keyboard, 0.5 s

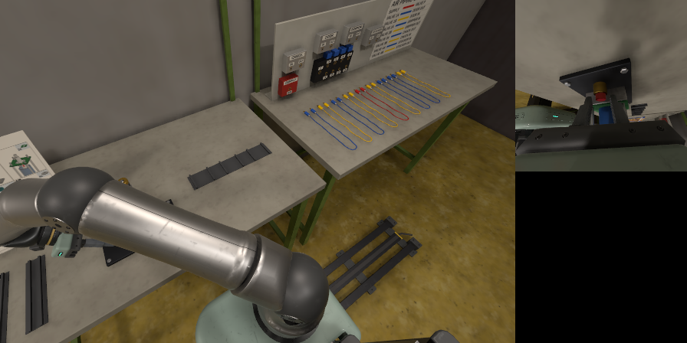R -428 630 263, 67 71 22, -31 0 95, 33. Base. Camera 678, 0 78 63, 100 0 0

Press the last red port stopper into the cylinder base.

> a8 r9 s3 x6
